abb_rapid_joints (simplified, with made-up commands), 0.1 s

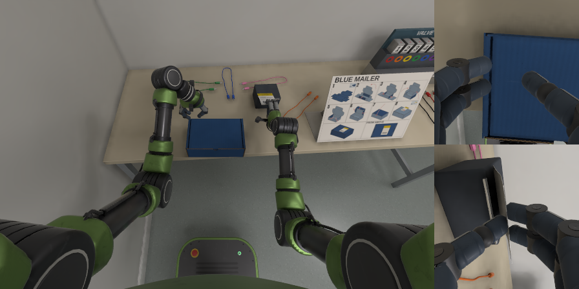R joints 4 11 93 4 -62 -5, 744 -249 906, 99 2 -14, 14 0 99, 0, tips 0 -6 143, 12 7 145, -12 7 145. L joints -7 28 96 37 -105 107, 641 96 950, 21 6 -98, -3 -100 -6, 27, tips 0 23 146, 12 -22 146, -12 -21 147. Torso joints 585. Base. Head 0 58. Camera 108 -6 1576, 52 0 -85, 0 -100 0
T_ROB_R: MoveAbsJ [3.7,10.8,93.1,3.7,-61.9,-5.1], v10, fine, tool0;
T_ROB_R: g_MoveTo 0.0;
T_ROB_R: Set_thumb [0.0,-6.0,143.3];
T_ROB_R: Set_index [11.5,6.8,145.3];
T_ROB_R: Set_middle [-11.5,6.9,145.3];
T_ROB_L: MoveAbsJ [-6.9,28.1,96.0,36.9,-105.1,106.8], v10, fine, tool0;
T_ROB_L: g_MoveTo 27.3;
T_ROB_L: Set_thumb [0.0,22.8,145.5];
T_ROB_L: Set_index [11.5,-21.9,146.4];
T_ROB_L: Set_middle [-11.5,-21.4,146.5];
Set_torso [585.0];
Set_base [0.0,0.0,0.0];
Set_head [0.1,58.1];

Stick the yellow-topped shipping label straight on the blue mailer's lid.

T_ROB_R: MoveAbsJ [3.5,10.5,93.7,3.6,-62.0,-5.0], v30, fine, tool0;
T_ROB_R: g_MoveTo 0.2;
T_ROB_R: Set_thumb [0.0,1.8,139.6];
T_ROB_R: Set_index [11.5,0.0,142.4];
T_ROB_R: Set_middle [-11.5,0.0,142.4];
T_ROB_L: MoveAbsJ [-6.8,27.8,96.7,37.0,-105.4,106.9], v30, fine, tool0;
T_ROB_L: g_MoveTo 27.2;
T_ROB_L: Set_thumb [0.0,22.7,145.8];
T_ROB_L: Set_index [11.5,-21.5,146.5];
T_ROB_L: Set_middle [-11.5,-21.7,146.6];
Set_base [0.5,-0.7,0.0];
Set_head [0.0,58.0];
